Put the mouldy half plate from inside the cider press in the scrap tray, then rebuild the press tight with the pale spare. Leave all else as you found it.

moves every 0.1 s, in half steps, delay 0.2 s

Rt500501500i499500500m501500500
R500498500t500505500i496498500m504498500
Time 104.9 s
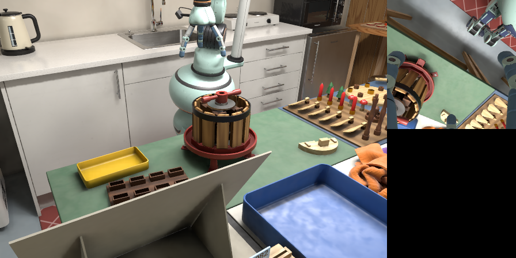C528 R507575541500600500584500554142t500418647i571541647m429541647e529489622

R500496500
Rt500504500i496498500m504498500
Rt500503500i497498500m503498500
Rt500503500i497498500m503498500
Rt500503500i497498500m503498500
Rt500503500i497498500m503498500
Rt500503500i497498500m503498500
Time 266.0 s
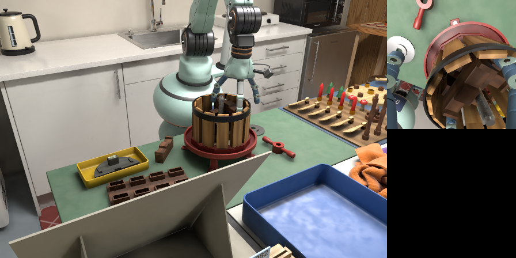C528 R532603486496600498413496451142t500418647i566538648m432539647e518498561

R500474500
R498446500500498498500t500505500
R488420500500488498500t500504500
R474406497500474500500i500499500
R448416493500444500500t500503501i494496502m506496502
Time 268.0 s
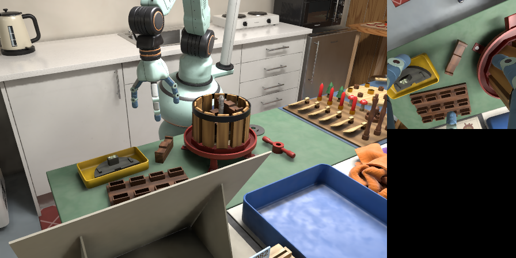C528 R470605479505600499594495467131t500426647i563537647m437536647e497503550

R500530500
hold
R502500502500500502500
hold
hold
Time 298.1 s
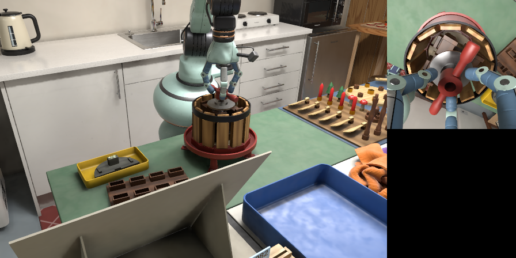C528 R520589479500600500414500449048t500468646i527516647m472516646e514498560

R500478500
hold
hold
hold
R492498498t500504500i495497500m504498500
R482496494
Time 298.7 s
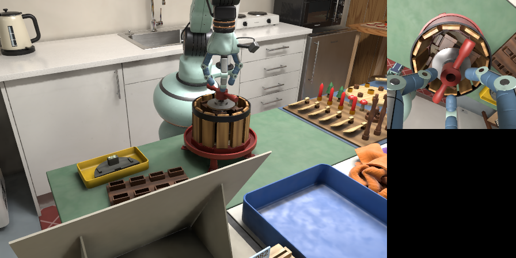C528 R520583479500600500414500449048t500468646i527516647m472516646e514497562

R480494491t500504500
R482494492t500504500i495497500m504498500
R482496494t500504500i495497500
R480496493t500504500m504498500
R480500491t500504500i495497499m504498500
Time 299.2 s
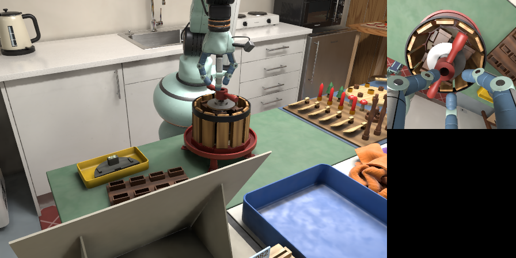C528 R516582478500600500414500449038t500473646i522513647m476514646e513497561

R480506491t500504501i495497500
R478510491t500504500m504498500
R478508491t500505500i496498500m504498500
R480508491t500506500i495497500m504498500
R480512491m504498500
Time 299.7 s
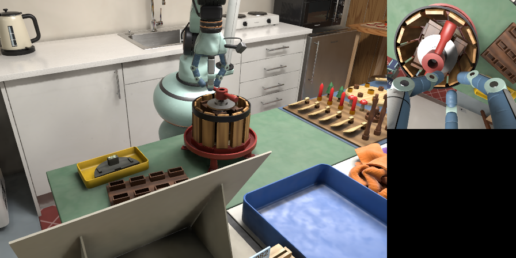C528 R511583476500600500414500449025t500479647i515509647m481511646e511498559

R488526496t500505500i496497500m504498500
R496540500t500505500i495497500m504498500
R500530500t500505500i495497500m504497500
Rt500505500i495497500m504497500
Rt500505500i495498500m504497500
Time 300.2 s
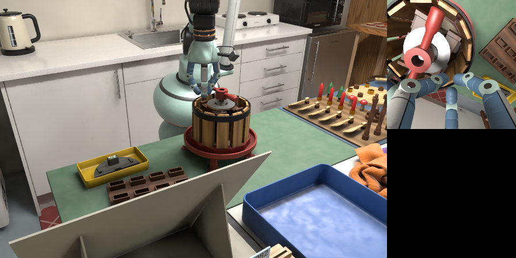C528 R507589474500600500414500449011t500487647i510505647m487508646e510500556

Rt500505500m504498500
R502500508t500505499m504498500
R505500548t500504499i498498499m505497500
R512498588
R544496593t500505498i494495496m505497497
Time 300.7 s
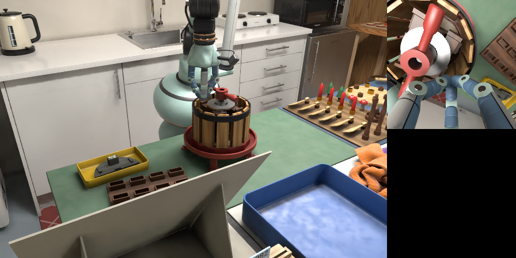C528 R507590474500600500414500449001t500492648i506504648m491505647e510499556

R578500570t500506497i493495495m505497496
R599502525t500508496i490493494m508496495
R603502479t500506497i493495496m505497497
R582502434
R548504405t500514492i483488487m517490489
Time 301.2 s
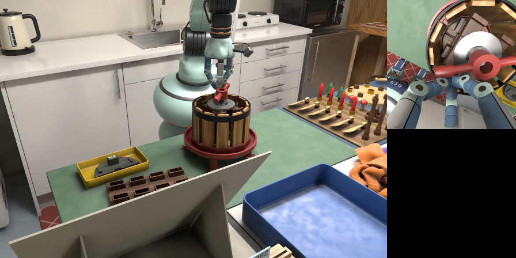C528 R522590493500600499414500449000t500494647i505504648m493504647e514493572

R501506396t500523485i472481475m528484477
R458504403t500528480i467479467m532481470
R418502436
R395502473i468480468m531483471
R395502521
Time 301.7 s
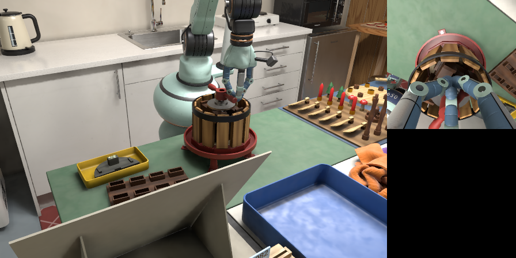C528 R531590472500600500414500449000t500495647i504504647m494503646e517503552

R414502562t500522485i474483477m526486479
R454500593t500515490i481488484m518491486
R497500606t500508495i488492492m511495493
R544500593t500502498i496497497m503500498
R580500566502500502500t500502498i496497497m503500498
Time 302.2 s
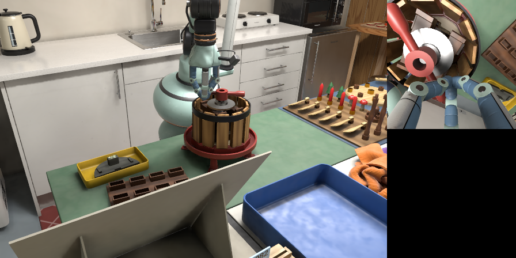C528 R507591478501600499414500449000t500495646i504504647m494503646e511498559

R600500521t500502498i496497497m503499498
R603502477
R580504434
R548504405t500511494i486490490m514493491
R501504396t500521487i476483479m525486480
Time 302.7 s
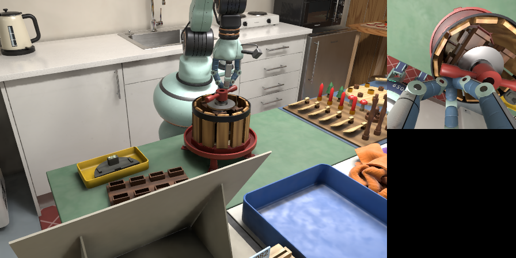C528 R527591490499600500414499449000t500493646i504506647m492505646e515495569

R456504403t500527482i468480470m532483472
R418502436t500526482i469480470m531483473
R397502473
R395502523
R414502564t500520487i475483478m525487481
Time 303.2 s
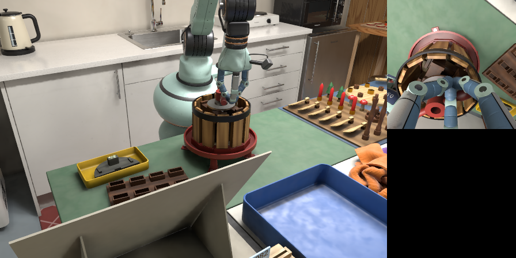C528 R524591467500600501414500449000t500495645i503505646m493503645e516504549

R456500595t500514492i482487486m518492488
R499500606t500507496i490492493m511496494
R546500591t500501499i497497498m503501499
R580500564i497497498
R602500519i497497498m503500499
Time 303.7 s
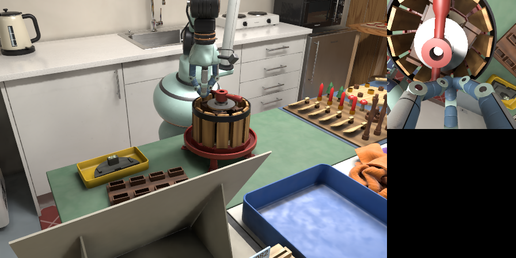C528 R508591485500600500414500449000t500495646i503505646m493503645e511496565

R601500475
R580502434
R548504405
R499506396
R454504403
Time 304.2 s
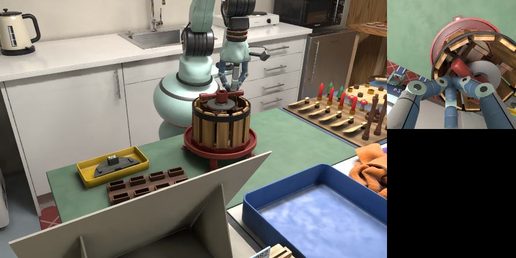C528 R531591486499600500414499449000t500494646i503507647m491504646e516496565

R414502436
R393502475
R397502523
R416502564
R458500595
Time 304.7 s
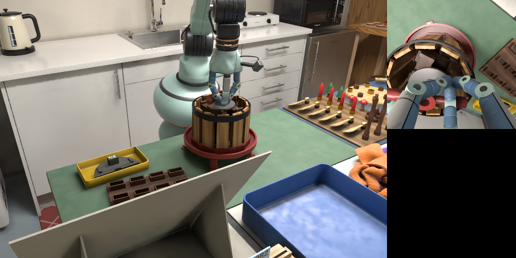C528 R518592467500600501414500449000t500493646i504505647m491503646e514504549

R501498606
R546498593t500508496i491493494m509496495
R580500566t500517490i479486483m521489485
R600502517t500526482i469480470m531483472
R603502473i469479470m531483472
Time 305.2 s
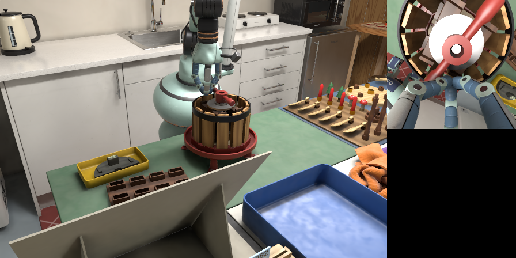C528 R510592487500600500414500449000t500494646i504506647m492504646e512494568

R578504432t500525483m531483473
R546504407
R514504414t500522485i474479474m529485476
R492504436t500516489i480484482m523490484
R487500466t500510494i488488490m515494491
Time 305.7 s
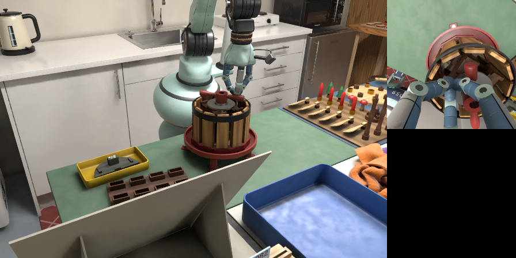C528 R533592480499600500414500449000t500496645i501507646m492502645e518499559

Rt500503498i495493496m507499497
R500500498t500500499i499496498m503501499
Ri499496498m503502499
hold
R496500496
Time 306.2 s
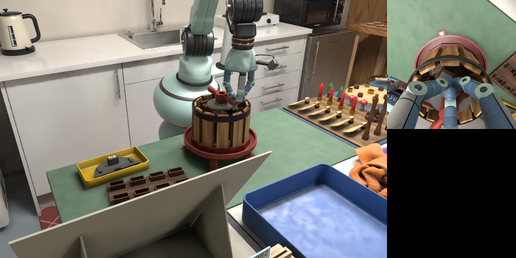C528 R532592472500600500414500449000t500494646i503506646m491503646e518503552

R494500492
R492500490
R492500492t500500501i502499501m501502501
R492500492
R490500492
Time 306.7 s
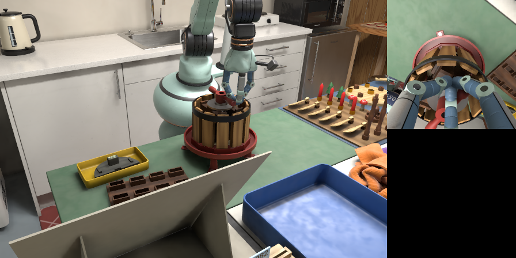C528 R531592470500600500414500449000t500493646i504505646m491504646e518503551

R490502492i500499500m503501501
R490502492m503501500
R490502492t500500499i501499499m502502500
R490502492t500502497i497497497m504501497
R488502492i496497497
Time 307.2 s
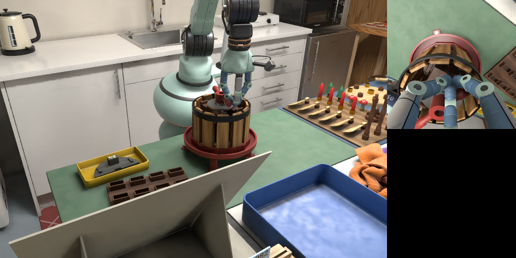C528 R529592468500600500414500449001t500492647i506506647m492503647e517504550

R488502492t500503498i496497498
R488502492m503503499
R486502494
R486502494
R486502494
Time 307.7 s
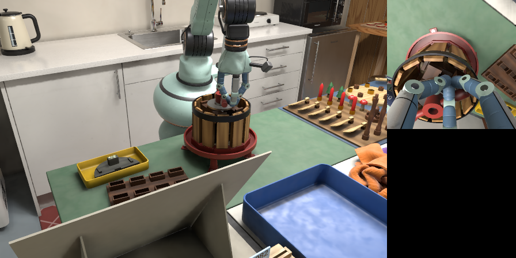C528 R527592467500600500414500449000t500491646i505504646m491500645e516505548

R484504494
R482504494i497497499
R482504492t500503498i497497498m503506500
R502502498500500500500m503507500
hold
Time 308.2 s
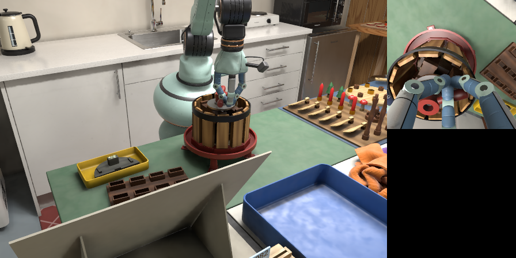C528 R525592466500600500414500450000t500490646i505504646m491498645e516505548

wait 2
Rt500503499
hold
R500500496t500499500i500499500m500506501
R504494498t500478506i522511507m479517508
R506480500t500446507i547526508m451534508
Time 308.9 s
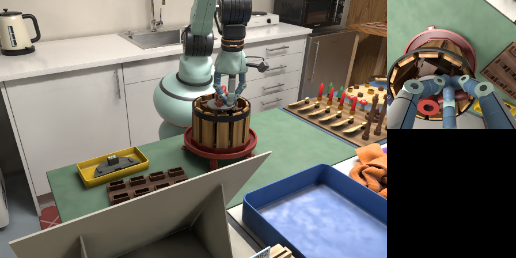C528 R525592466500600500413500450000t500491646i505503646m491500645e516505548

R502460502t500438502i561535501m442538503
R496442510t500448495i549529494m444538495
R483428534t500471493m442539483
R482420560m477515489
R480428588t500496498m498501498
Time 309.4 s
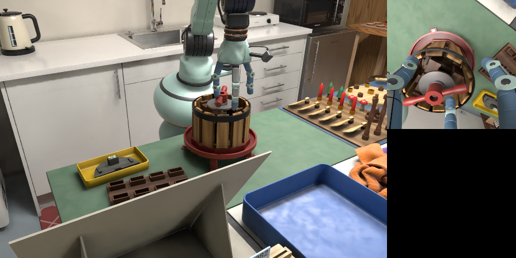C528 R526584467500600500414500450119t500429651i559534652m445531654e516503551

R475444603m506495503
R471456609t500501500m504497501
R473468599t500501500m500499499
R480478578m498501497
R489488550
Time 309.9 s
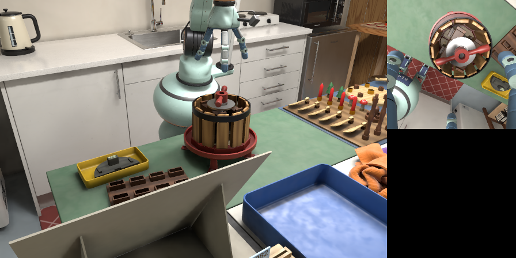C528 R520567490500600499414500449142t500417647i571541647m431540649e513492576

R495496520
hold
hold
hold
hold
